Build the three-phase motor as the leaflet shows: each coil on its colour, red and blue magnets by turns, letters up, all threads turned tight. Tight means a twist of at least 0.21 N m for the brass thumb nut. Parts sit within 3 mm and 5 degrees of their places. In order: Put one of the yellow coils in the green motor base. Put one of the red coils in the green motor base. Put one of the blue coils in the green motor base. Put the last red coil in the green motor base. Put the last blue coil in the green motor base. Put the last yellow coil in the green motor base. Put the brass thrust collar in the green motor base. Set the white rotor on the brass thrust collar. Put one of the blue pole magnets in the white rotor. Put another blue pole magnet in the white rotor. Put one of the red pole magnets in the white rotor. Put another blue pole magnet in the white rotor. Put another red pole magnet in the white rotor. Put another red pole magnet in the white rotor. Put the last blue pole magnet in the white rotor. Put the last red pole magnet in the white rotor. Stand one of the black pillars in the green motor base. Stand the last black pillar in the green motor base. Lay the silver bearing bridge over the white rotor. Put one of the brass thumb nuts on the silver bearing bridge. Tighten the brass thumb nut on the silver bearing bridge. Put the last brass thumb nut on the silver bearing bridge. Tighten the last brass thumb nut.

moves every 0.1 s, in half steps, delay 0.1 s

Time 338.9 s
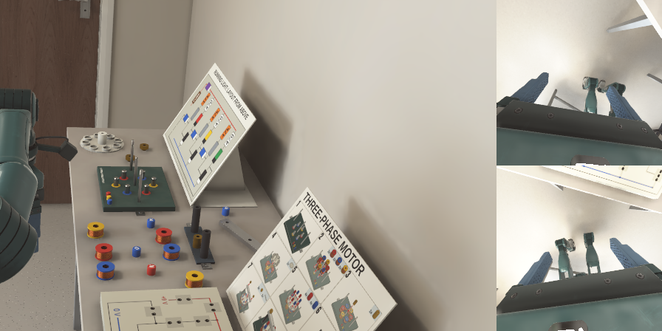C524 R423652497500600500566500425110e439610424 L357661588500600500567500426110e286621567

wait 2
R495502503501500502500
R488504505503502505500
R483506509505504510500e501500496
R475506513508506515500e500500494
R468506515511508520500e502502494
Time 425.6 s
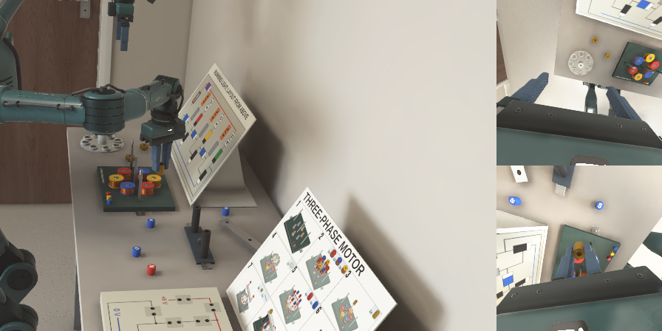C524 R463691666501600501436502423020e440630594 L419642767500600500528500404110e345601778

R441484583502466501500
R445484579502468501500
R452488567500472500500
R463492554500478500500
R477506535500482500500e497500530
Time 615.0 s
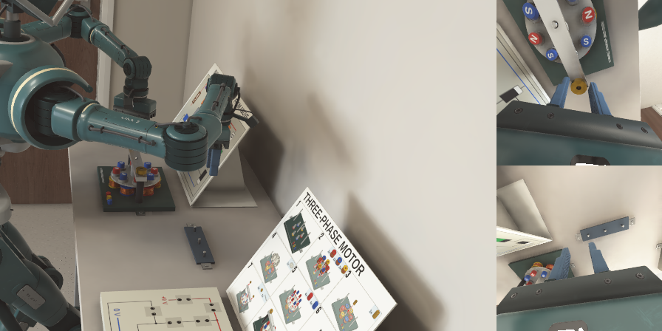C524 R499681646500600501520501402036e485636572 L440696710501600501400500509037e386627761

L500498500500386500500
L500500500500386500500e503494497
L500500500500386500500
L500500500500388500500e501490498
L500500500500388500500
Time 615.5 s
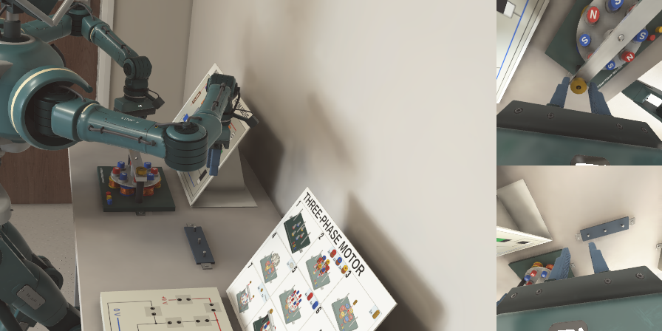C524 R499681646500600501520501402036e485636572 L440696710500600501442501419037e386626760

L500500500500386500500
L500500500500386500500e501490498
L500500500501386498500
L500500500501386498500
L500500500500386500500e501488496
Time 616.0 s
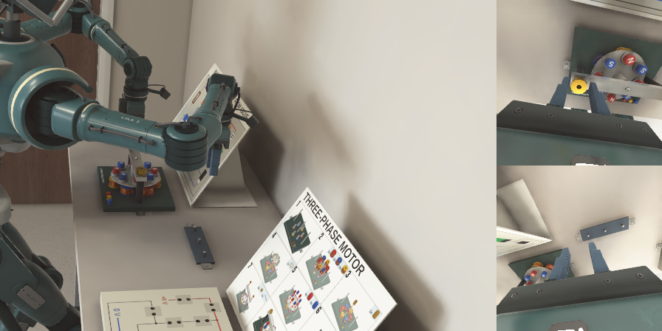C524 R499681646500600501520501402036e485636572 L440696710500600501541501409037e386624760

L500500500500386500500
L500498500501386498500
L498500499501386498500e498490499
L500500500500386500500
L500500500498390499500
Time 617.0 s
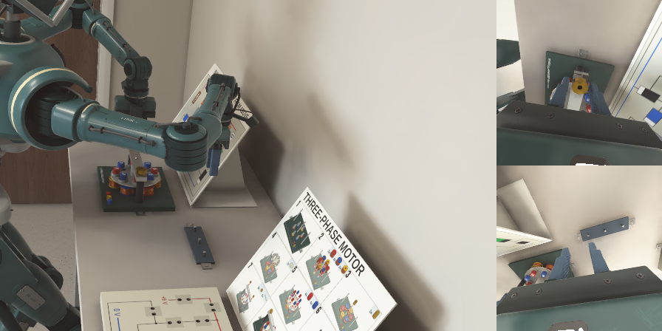C524 R499681646500600501520501402036e485637572 L440696710500600501597500525037e387620758

hold
hold
hold
L498500499500502500500
L498500499500538500500
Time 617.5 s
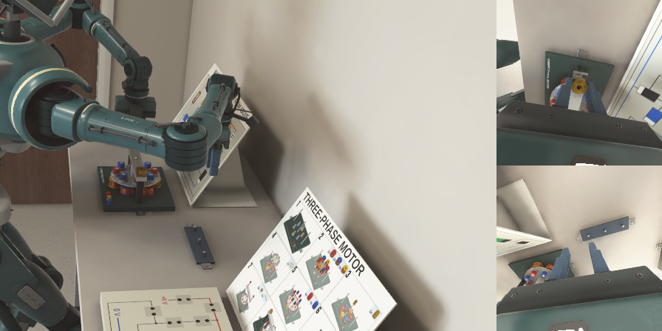C524 R499681646500600501520501402036e485637572 L440696710500600501597500524027e387620758

L498500499500582500500
L498500499500608500500
L498500499500614500500e499508502
L498500499500614500500
L498500499499614502500
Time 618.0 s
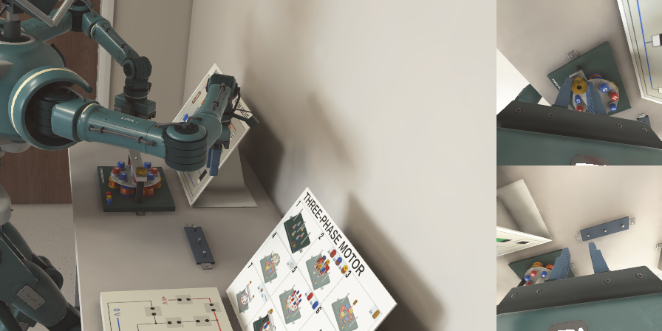C524 R499681646500600501520501402036e485637572 L440696710500600501579500438027e386622759

L500500500499614502500e499506502
L500500500499614502500
L500500500500614500500
L500500500500614500500e499506502
L501500498500614500500
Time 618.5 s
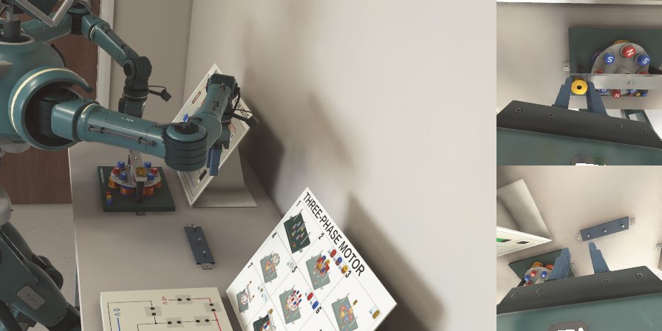C524 R499681646500600501520501402036e485636572 L440696710500600501485501401027e386625760

L501500498500614500500
L501500498500612500500
L499500498500614500500e500502500
L499500498501614502500
L499500498501614502500
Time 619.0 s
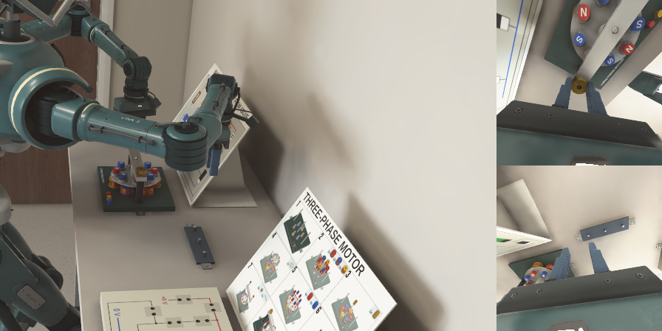C524 R499681646500600501520501402036e485636572 L440696711500600501407500463027e386626760

L499500498499614502500
L499500498499614502500e502504499
L499500498499614502500
L499500498499614502500
L499500498499614502500e500502500
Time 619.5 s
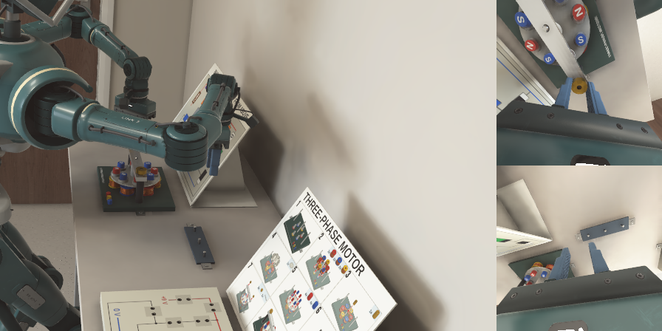C524 R499681646500600501520501402036e485636572 L440696711500600501421500562027e386629761

L499500498499614502500
L499500498501614502500
L497498497501614502500
L498498499499614502500e500500500
L498498499500612500500
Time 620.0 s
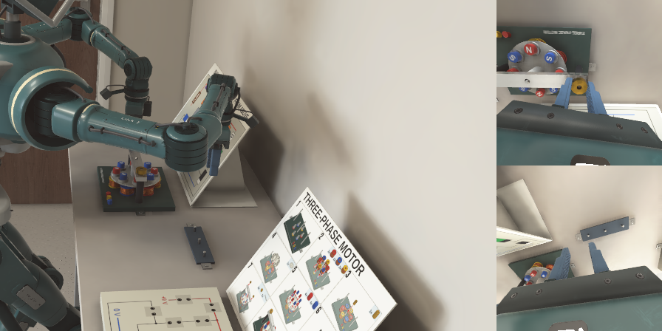C524 R499681646500600501520501402036e485637572 L440696710500600501514499599027e386630761

L498498499500578500500
hold
L498498499500506500500
hold
L498498499500500500510
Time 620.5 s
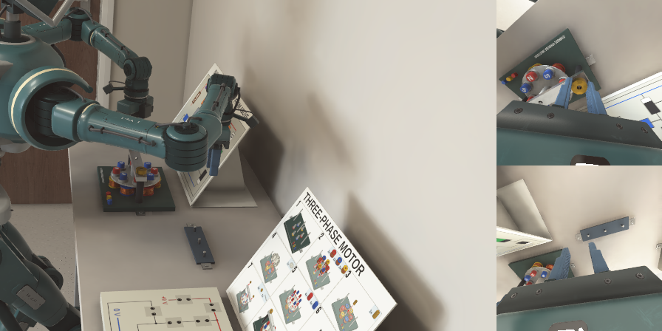C524 R499681646500600501520501402036e485637572 L440696710500600501547499588027e386630761

hold
hold
hold
L500500500500496500500
L500500500500462500500
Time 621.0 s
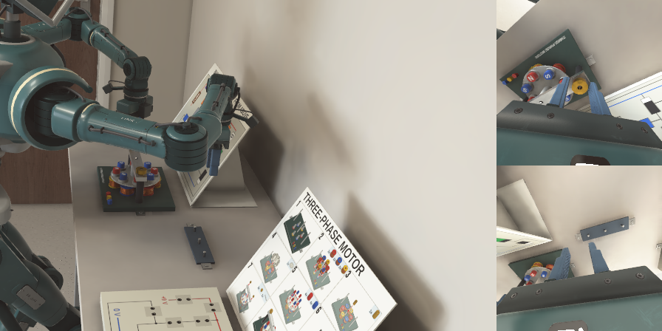C524 R499681646500600501520501402036e485637572 L440696710500600501546499589037e386630761

L500500500500418500500e503492497
L500502500500392500500
L500500500500386500500
L500500500500386500500e500498500
L500500500500386500500
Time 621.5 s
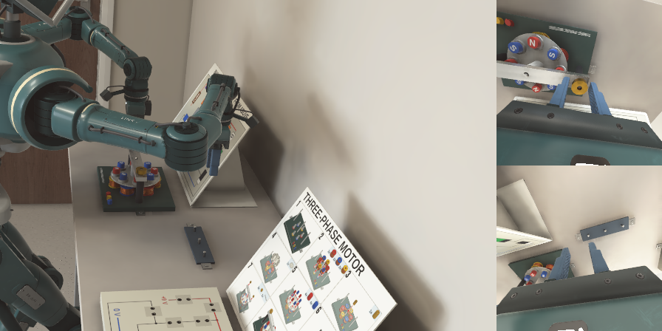C524 R499681646500600501520501402036e485636572 L440696710500600501459499591037e386629761

L500500500500386500500e501490498
L500500500500386500500
L500500500501386498500
L500500500501388498500e501492498
L500500500500388500500
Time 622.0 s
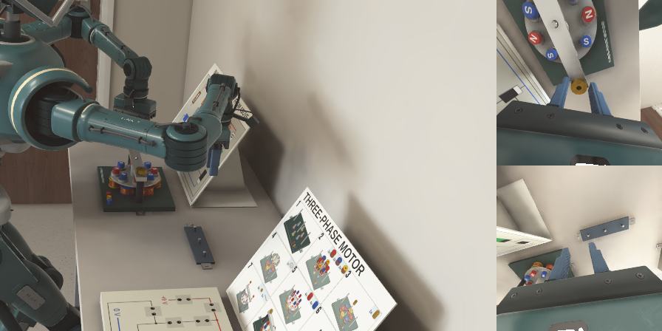C524 R499681646500600501520501402036e485637572 L440696710500600501400500510037e386627761

L500500500500386500500
L500500500500386500500e503494497
L500500500500386500500
L500500500500386500500
L500500500500386500500e501492498
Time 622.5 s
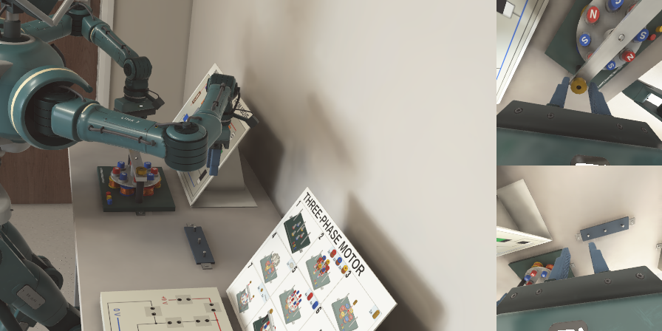C524 R499681646500600501520501402036e485636572 L440696710500600501442501419037e386626760

L500500500501386498500
L500500500501386498500
L498500499500388500500e501490498
L500500500500386500500
L500500500500386500500
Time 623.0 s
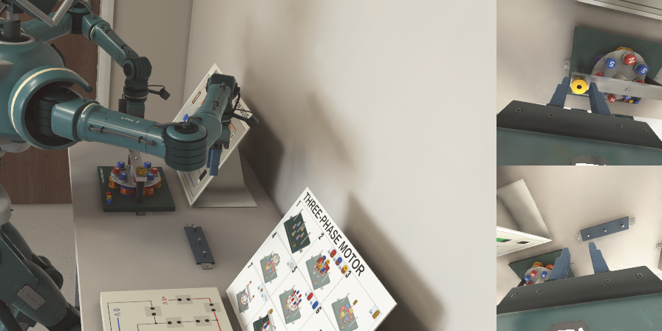C524 R499681646500600501520501402036e485636572 L440696710500600501542501409037e387624760

L500500500501386498500e501490496
L500500500501386498500
L500498500501388498500e499486498
L500500500498388499500
L500500500498390499500
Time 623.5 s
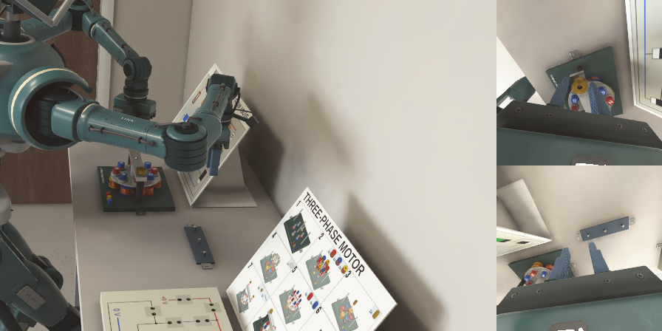C524 R499681646500600501520501402036e485637572 L440696710500600501599500490037e387621759

L500502500500422500500
Le501492498
L500502500500494500500
L500500500
L500500500
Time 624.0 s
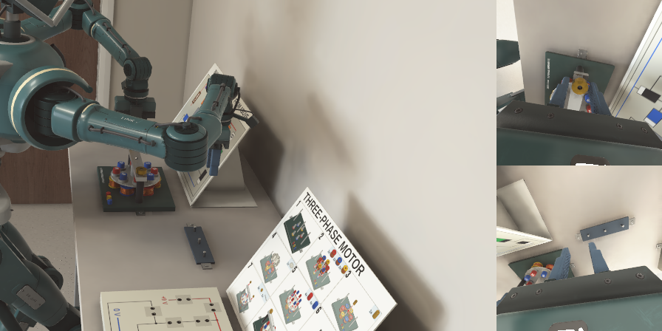C524 R499681646500600501520501402036e485637572 L440696710500600501597500525037e387620759

L500500500500500500463
L500500500
hold
hold
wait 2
L498500499500504500500
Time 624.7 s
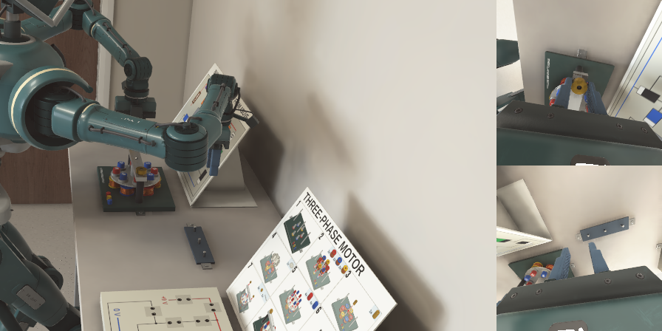C524 R499681646500600501520501402036e485637572 L440696710500600501597500525027e387620759

L498500499500538500500
L498500499500582500500
L498500499500608500500e499506502
L498500499500614500500
L498500499500614500500
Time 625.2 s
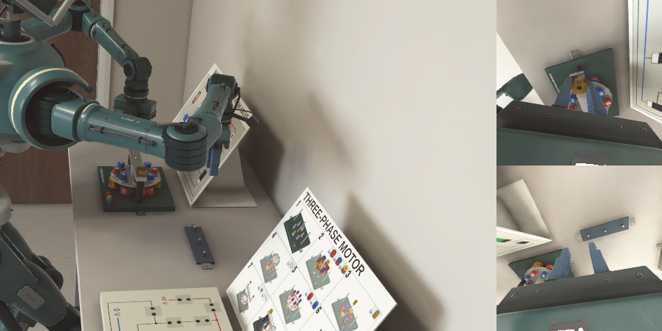C524 R499681646500600501520501402036e485636572 L440696710500600501590500456027e387622759

L498500499499614502500
L498500499501614502500e502502499
L498500499500614500500
L498500499500614500500
L498500499501614502500
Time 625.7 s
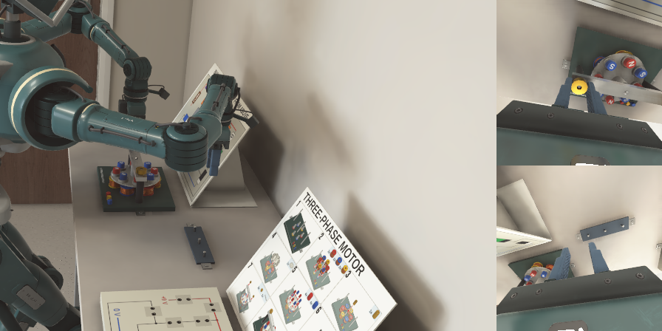C524 R499681646500600501520501402036e485637572 L440696710500600501507501400027e386625760

L501500498501614502500e502504501
L499500498500614500500
L499498498500614500500
L499498498500614500500e502506499
L499498498499614502500
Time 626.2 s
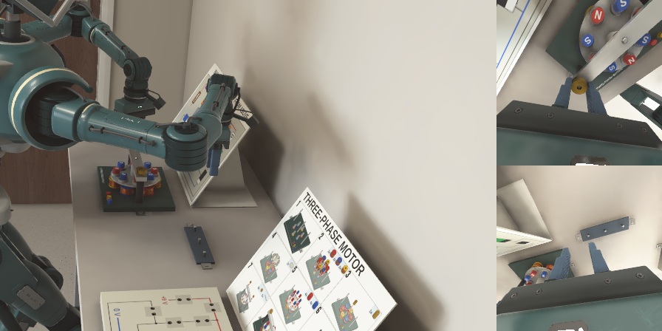C524 R499681646500600501520501402036e485637572 L440696710500600501417501444027e386627760

L499498498499614502500
L499498498500616500500e500502500
L499498498499616502500
L499498498501614502500
L499498498500614500500e500502500
